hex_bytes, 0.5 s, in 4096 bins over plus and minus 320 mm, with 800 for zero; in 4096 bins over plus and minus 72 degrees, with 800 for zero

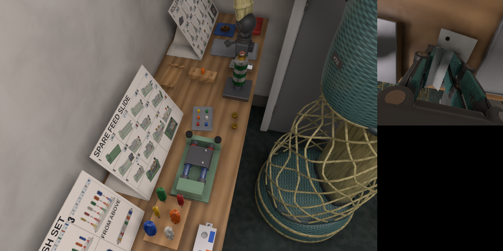R 204 978 1049, 0 100 -1, 33 1 94, 27. Base. Camera 1021, -4 82 58, 100 5 0

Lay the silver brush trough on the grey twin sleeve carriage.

9F67B36487F77FF3E6FF0800800800
